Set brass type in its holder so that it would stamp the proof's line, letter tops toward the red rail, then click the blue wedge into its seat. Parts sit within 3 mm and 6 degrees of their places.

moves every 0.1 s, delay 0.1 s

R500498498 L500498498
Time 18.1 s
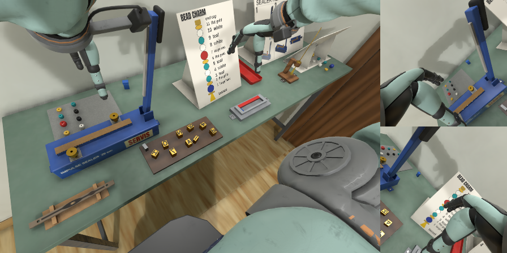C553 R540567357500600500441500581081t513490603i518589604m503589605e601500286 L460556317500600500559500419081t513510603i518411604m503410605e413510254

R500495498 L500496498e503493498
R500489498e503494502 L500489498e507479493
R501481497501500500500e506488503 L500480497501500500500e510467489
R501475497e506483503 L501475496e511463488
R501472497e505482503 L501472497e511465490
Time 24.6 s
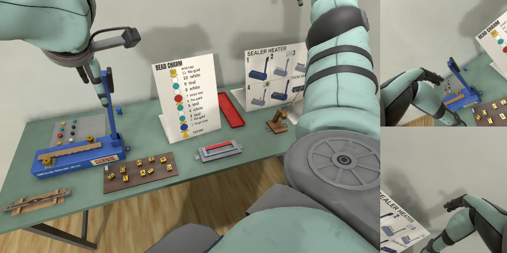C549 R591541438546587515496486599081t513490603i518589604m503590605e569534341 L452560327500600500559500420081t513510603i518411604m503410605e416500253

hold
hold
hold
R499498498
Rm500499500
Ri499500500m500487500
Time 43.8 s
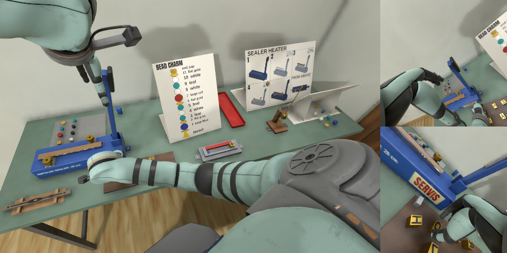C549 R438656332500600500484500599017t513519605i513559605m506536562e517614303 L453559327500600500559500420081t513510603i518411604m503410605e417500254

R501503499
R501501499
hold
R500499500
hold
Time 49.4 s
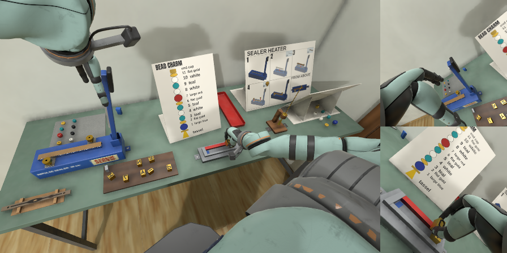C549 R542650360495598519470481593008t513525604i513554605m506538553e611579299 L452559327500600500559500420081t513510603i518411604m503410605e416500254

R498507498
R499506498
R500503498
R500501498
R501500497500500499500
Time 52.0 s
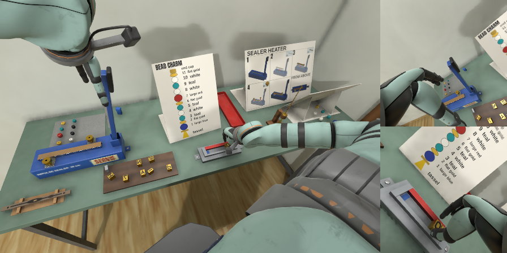C549 R541650359506600502466500594016t513520605i513559606m506537555e607572310 L452559327500600500559500420081t513510603i518411604m503410605e416500253

R460483478501499501500m499500505
R454488476501499501500t499499500m499500504
R451492475501499501500m500499504
R450494477501499501500m500500502e467542506
R449495478501499502500e461540506
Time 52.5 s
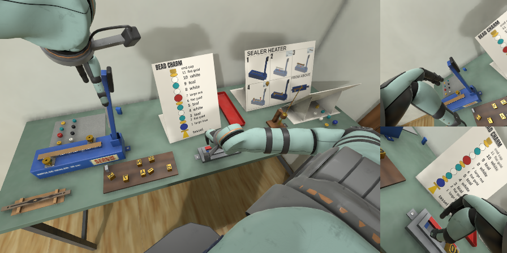C549 R517644347504600504465497594016t513519605i513559606m505537561e595592312 L452559327500600500559500420081t513510603i518411604m503410605e416500254

R449496479m500500501
R449497481501499501500
R448497483501499501500
R448498485501499502500e448525500
R447498486e448518501
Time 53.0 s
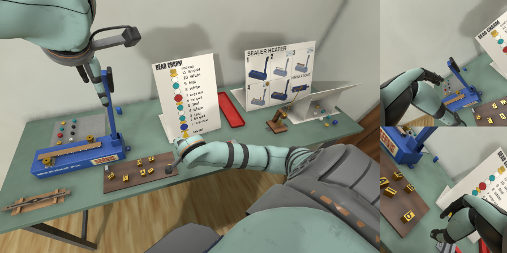C549 R488643337502600506464495593016t512519605i513559606m505536562e567611312 L452559327500600500559500420081t513510603i518411604m503410605e416500254

R447498488501499501500e447514500
R447498490501499502500e448509499
R447499492501499502500e450503500
R447500493501499502500e450498501
R447500495501499502500e452493501
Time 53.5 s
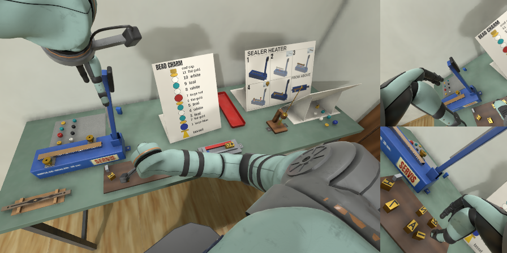C549 R459643332500600507462493592016t512519605i513559606m505536563e538615311 L453559327500600500559500420081t513510603i518411604m503410605e416500254

R447501497501499502500e452489501
R448503499501499502500e454485502
R452505500501499502500e458484501
R460507501501499503500e466484500
R470509502
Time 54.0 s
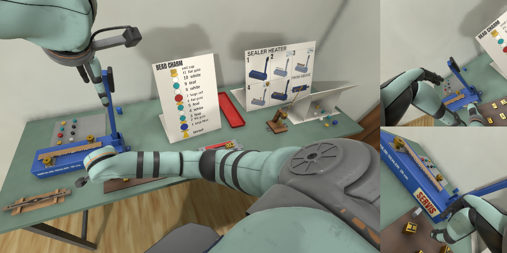C549 R430645331498600509461491592016t512519605i513559606m505536563e514608311 L453559327500600500559500420081t513510603i518411604m503410605e417500254

R484512502
R495513501
R500507501
hold
hold
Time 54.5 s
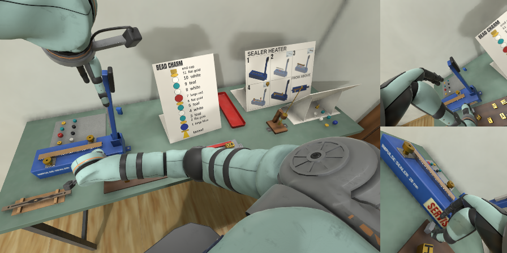C549 R423651332496599509461490591016t512519605i513559606m505536563e509606310 L453559327500600500559500420081t513510603i518411604m503410605e417500254

hold
hold
hold
R501499499
hold
R501499500
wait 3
R500504502
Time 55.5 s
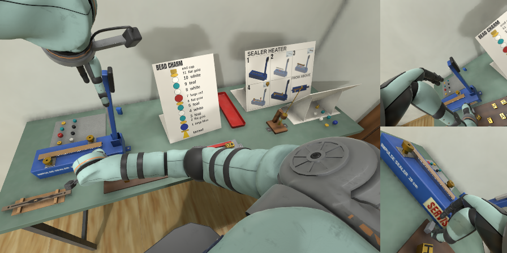C549 R424651332496599509461490591016t512519605i513559606m505536563e510606310 L453559327500600500559500420081t513510603i518411604m503410605e417500254

R499509504501499500500
R500510502
R500510500
R500508500499500500500
R500505499498500500500
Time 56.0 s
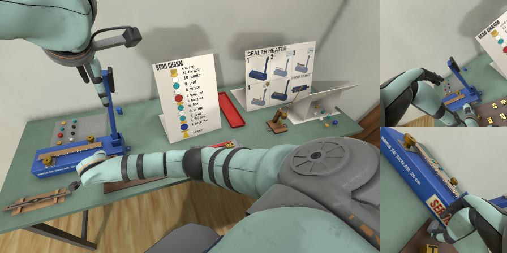C549 R423657333496599510460489591016t512519605i513559606m505536563e509606310 L453559327500600500559500420081t513510603i518411604m503410605e417500254

R501503499496500498500
R501501499493500497500i499500500
R500499500495500498500
hold
hold
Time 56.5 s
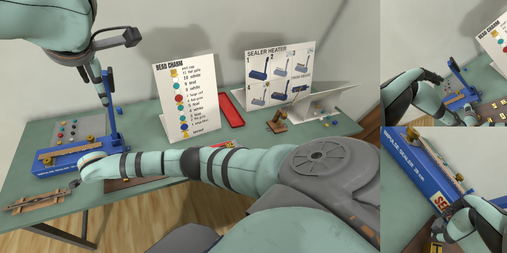C549 R423659333499600502460498592016t512519605i513558605m505536563e507605310 L453559327500600500559500420081t513510603i518411604m503410605e417500254

R501499500499500500500t500504500i500497500
R501499500498500499500t500506500i500494500
Rt500506500
Rt500506500i500494500
Rt500503499i500496499
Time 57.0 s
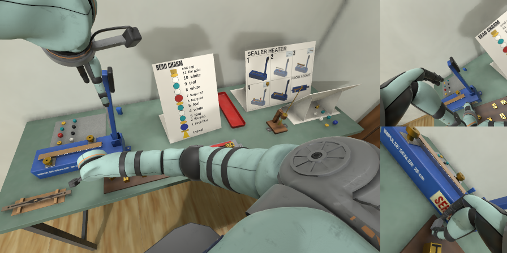C549 R423659333500600500460500592009t512524605i512554606m505536563e507605310 L453559327500600500559500420081t513510603i518411604m503410605e417500254

R501499499t501507498i501493498m500500498
Rt501509497i502491497m500500497
hold
Rt501510497i502490497m500500497
Rm500500497
R500496499
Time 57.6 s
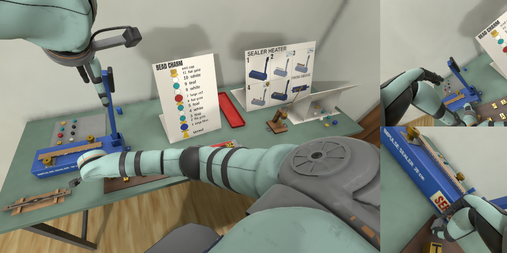C549 R423659333500600500460500592008t513524604i514553606m505537558e507605310 L453559327500600500559500420081t513510603i518411604m503410605e417500254

R501492498i501491497m500500497
R502487497e502498505
R502483495
R503482493m500500498
R504483492
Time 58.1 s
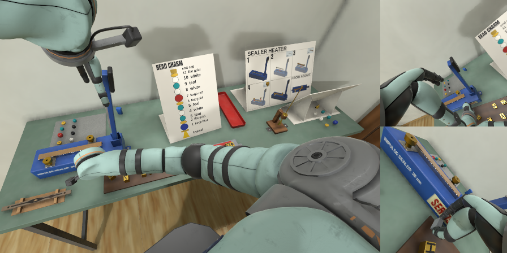C549 R424652331500600501460500592008t513524604i513553605m506537555e509605311 L453559327500600500559500420081t513510603i518411604m503410605e417500253

R502489495
R501496498t501509498m500501498
hold
hold
R505491498
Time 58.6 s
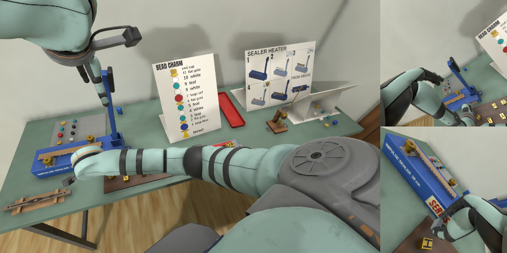C549 R425650330500600500460500592009t513524604i513553605m506538553e509605311 L453559327500600500559500420081t513510603i518411604m503410605e417500254

R511483498
R524484498501501500500
R537488497
R547492498502501501500e542516502
R552495499503502501500e546514502
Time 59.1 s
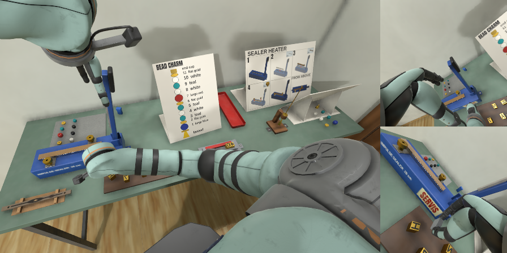C549 R440643330499600502461497592009t513524604i513553605m506538552e524612312 L453559327500600500559500420081t513510603i518411604m503410605e417500254

R552497501502502500500e547512500
R552498503502502499500e547508499
R552498504502502499500e549504500
R552498505502502500500e550499500
R552499506502502500500e552494501
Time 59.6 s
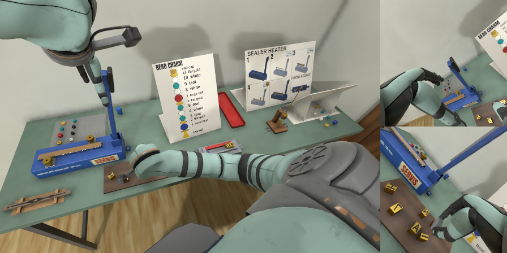C549 R469642332497600507464493593009t513524604i513553605m506538552e552615312 L453559327500600500559500420081t513510603i518411604m503410605e416500254

R551499508502502500500e552488502
R551500511503502500500e552483502
R550500512t502510498e552477501
R550499513502501500500e551471501
R549499515503502500500e549466500
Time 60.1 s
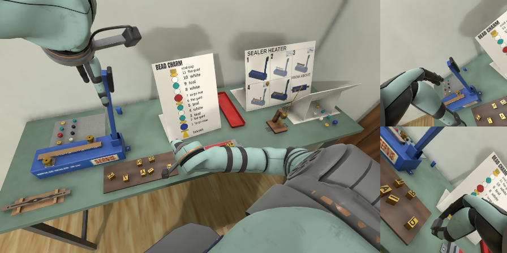C549 R497642339496599511466488593009t513524605i513553605m506538552e581604312 L452559327500600500559500420081t513510603i518411604m503410605e416500254

R548500517502502500500e544462499
R548500518502502500500e541458498
R547501519503502500500e535456497
R546501520503502500500
R543501521
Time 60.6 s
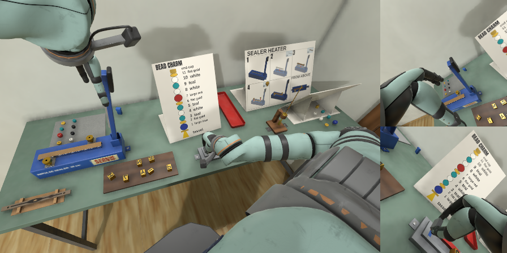C549 R523644350496599516470484594009t514524605i513553605m506538552e602581311 L452559327500600500559500420081t513510603i518411604m503410605e416501254

R540503520502501500500 L500499498
R533506518502501500500
R525509514502501500500
R514510508
R506510502e499505499
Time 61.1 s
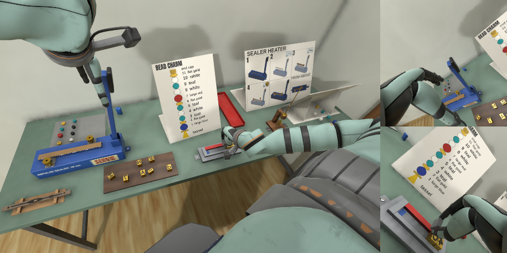C549 R539648359496598518471481594009t514524605i513553605m506538552e608571308 L452560327500600500559500420081t513510603i518411604m503410605e416501254

R501506499
R500501499
R500498499
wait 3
R499498498
hold
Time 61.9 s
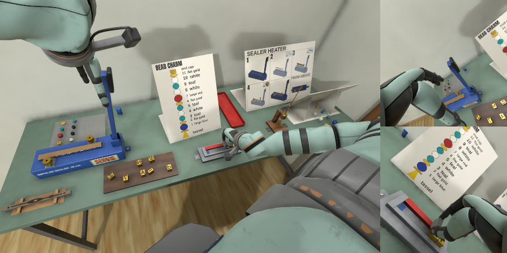C549 R540650360496598519471481594009t514524605i513553605m506538552e608572308 L452560327500600500559500420081t513510603i518411604m503410605e416501254

hold
hold
R500502499500499501500
R500507499500498502500
R500508499
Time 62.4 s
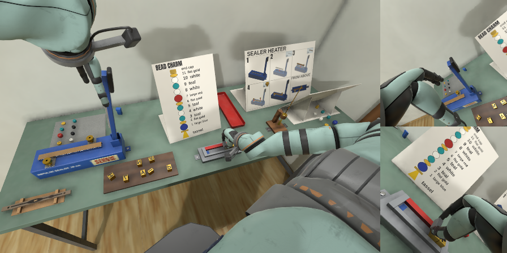C549 R539652359494598518470481593009t514524605i513553605m506538552e608573308 L452560327500600500559500420081t513510603i518411604m503410605e416501254

R500506499
R500503498
R500501497
R500500497499500500500
R500500497498500499500
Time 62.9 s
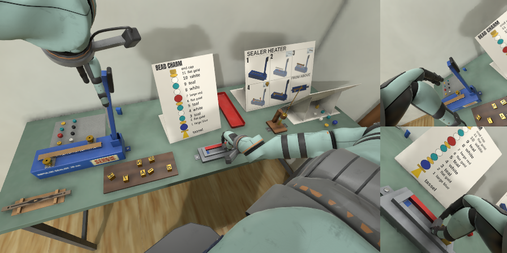C549 R539655359494598518470481593009t514524605i513553605m506538552e608575307 L452560327500600500559500420081t513510603i518411604m503410605e416501254

R500500499495500498500
R499501502491500498500
R499502503489500497500
R499501503489500496500
R500500502
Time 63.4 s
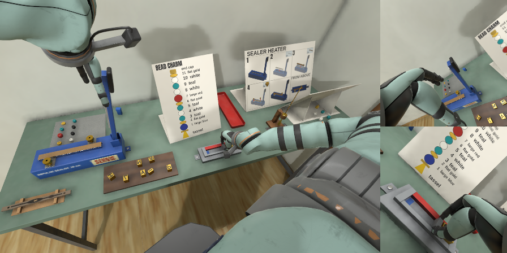C549 R539656360499600502469498595008t514524605i513553605m506538552e604571314 L452560327500600500559500420081t513510603i518411604m503410605e416501254

R501500501498500499500
R502499500
R502499500
hold
hold
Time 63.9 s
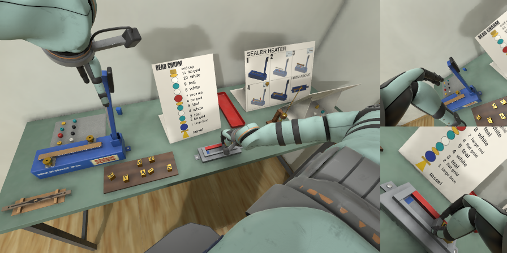C549 R540657360500600500469500595009t514524605i513553605m506538552e604570315 L452560327500600500559500420081t513510603i518411604m503410605e416501254

hold
Rt499505499i500496499
Rt501500500i500499500
Rt500499500i500501500
Rt500498500i500502500
Rt500498500i500503500
R500497499t500497500i500503500
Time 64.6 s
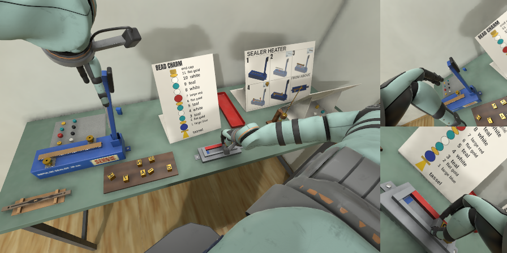C549 R540656360500600500469500595012t514522605i513555605m506538552e604570315 L452560327500600500559500420081t513510603i518411604m503410605e416501254

R499489498t499492500i500509500m500499504
R496480497500501500500t499494499i500507500m500500505
R485476494500504500500m500500505
R472476490500507500500m500500505
R461481487500510500500t499500500i499500500m500500504e484525510
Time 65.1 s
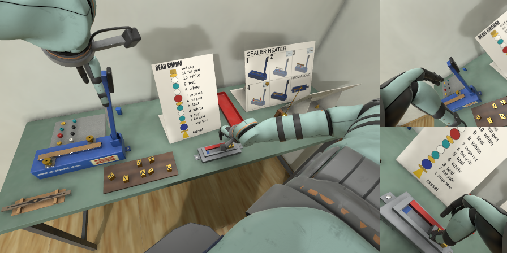C549 R533647358500600499475500597022t513515604i513563605m506537558e603569317 L452559327500600500559500420081t513510603i518411604m503410605e416501254

R454487485500512500500m500499504e475541511
R451492484500512500500e465551510
R450494484501513500500e457553508
R450495484501513500500
R451495484500513499500
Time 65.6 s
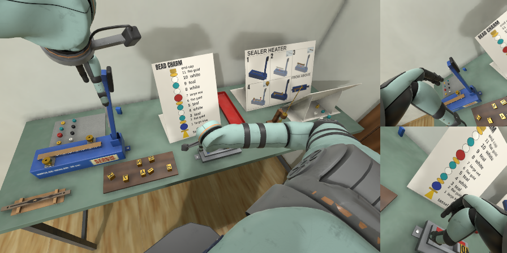C549 R507643350499600500499500600021t513516604i512563605m506536562e582595321 L452559327500600500559500420081t513510603i518411604m503410605e416500253

R451496483500512499500
R450497483501512499500
R451497483501513499500
R450497484501513500500e432531467
R450499484501512500500e431524459
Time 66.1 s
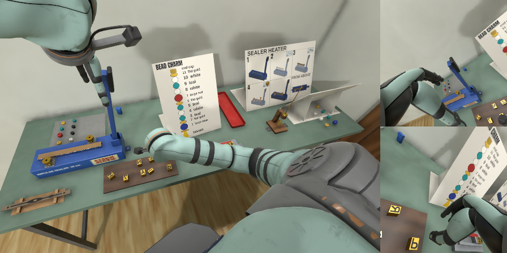C549 R479642341500600499524501597021t513516604i512563605m506536562e546616310 L453559327500600500559500420081t513510603i518411604m503410605e416500253

R452499483501513500500e435511465
R452500482501513500500e440499476
R451500484501513500500e443489484
R452501484501513500500e447481492
R453502485501512500500e451474500
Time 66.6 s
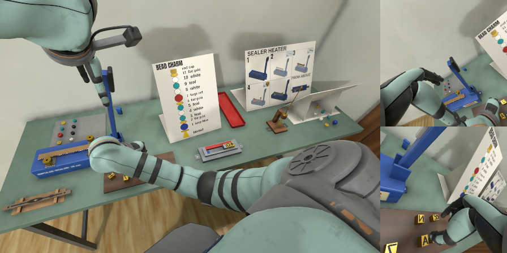C549 R452643332500600499547500588021t513516604i512563605m506536562e512615297 L453559327500600500559500420081t513510603i518411604m503410605e417500254

R455503486501512501500e453470500
R460504488501512501500e455467495
R468507490500509501500e462468496
R476510492500506501500
R487512497500504501500
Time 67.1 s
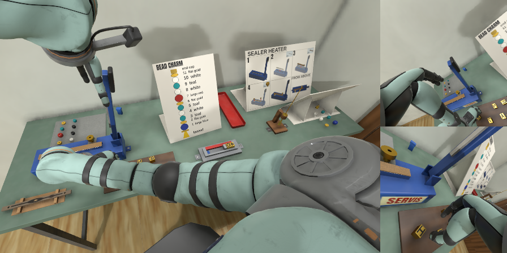C549 R431647325501600500563499578021t513516604i512563605m506536562e489597294 L453559327500600500559500420081t513510603i518411604m503410605e417500254

R496511501e492487505
R501506502e498495506
R502501501
hold
hold
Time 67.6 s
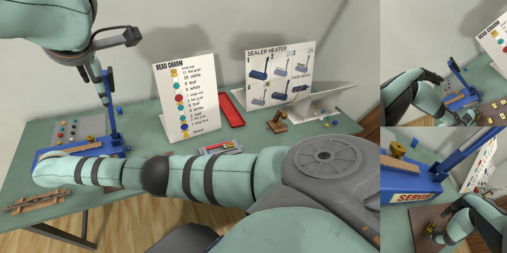C549 R429651325500600500564500577021t513516604i512563605m506536562e487594295 L453559327500600500559500420081t513510603i518411604m503410605e417500254

hold
hold
R502499500
R503499500
hold
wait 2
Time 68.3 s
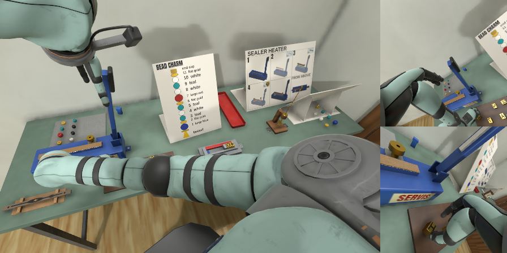C549 R430651326500600500564500577021t513516604i512563605m506536562e487594296 L453559327500600500559500420081t513510603i518411604m503410605e417500254

R502506499
R502513499e496494502
R502512499e495492502
R502509500e495493500
R501506499500501501500e496494499
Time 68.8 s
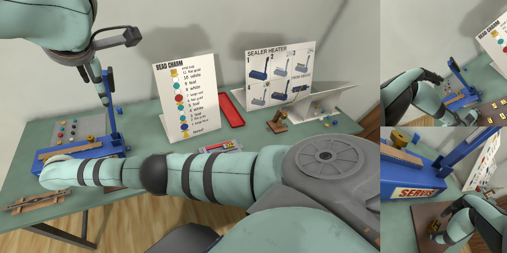C549 R430657326500600500564500577021t513516604i512563605m506536562e486592296 L453559327500600500559500420081t513510603i518411604m503410605e417500254

R501503499e496496500
R502500499500500500500
hold
hold
R501499499t500503500i500497500
Rt500505500i500495500
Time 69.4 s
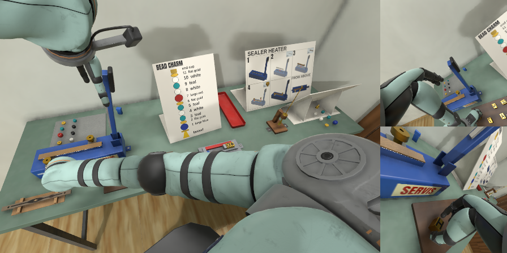C549 R430658325500600500564500576021t513516604i512563605m506536562e485591295 L453559327500600500559500420081t513510603i518411604m503410605e417500254

R501499499i500495500
Rt500504500i500495500
Rt500504500i500494500
Rt500504500i501494500
Rt500504500i501494500
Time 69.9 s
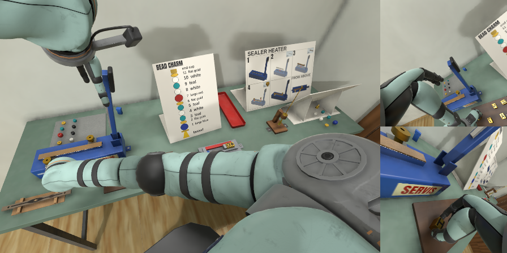C549 R430659325500600500564500576011t513522604i513555606m506536562e485591295 L453559327500600500559500420081t513510603i518411604m503410605e417500254

Rt500499500i500498500
Rt500504499i500495498
Rt500508498i501491497m500500497
R502495500t501509498
R502491499t501509498
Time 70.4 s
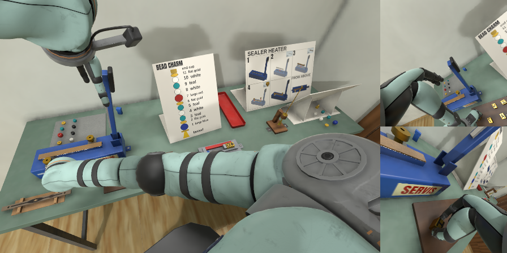C549 R430658325500600500564500576009t513523604i513552605m506536561e485591296 L453559327500600500559500420081t513510603i518411604m503410605e417500254

R501487498t501509498m500500497
R501484499e505507500
R502482499m500500497e505509496
R502484499e503506495
R502490500m500500497e500502497
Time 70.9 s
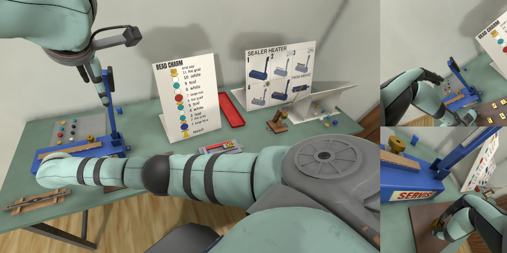C549 R430651325500600500565501576009t513523604i513552605m506536557e488595295 L453559327500600500559500420081t513510603i518411604m503410605e417500253

Re499500499
R501498499
Rm500501498
hold
hold
R504494499500499500500
